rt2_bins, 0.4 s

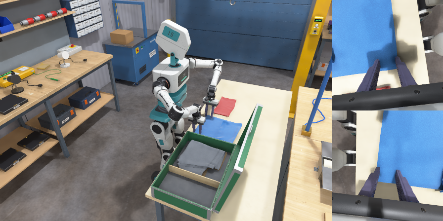R 325 -131 17, 1 14 -99, 100 -6 0, 42. L 339 116 17, -1 -14 -99, -100 6 0, 42. Base. Camera 859 -1616 1319, -40 72 -57, 89 46 -4

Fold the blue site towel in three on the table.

0 130 128 128 128 128 128 200 129 128 128 128 128 128 198 128 128 128
